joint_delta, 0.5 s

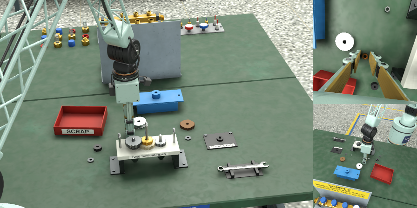R joints 72 46 112 -1 22 56, 252 -681 25, -1 0 -100, -79 61 1, 32. Torso joints 156. Base. Camera -879 233 1137, 60 -56 -57, -69 -72 -3

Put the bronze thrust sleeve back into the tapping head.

R500499502500497500468 B500500500
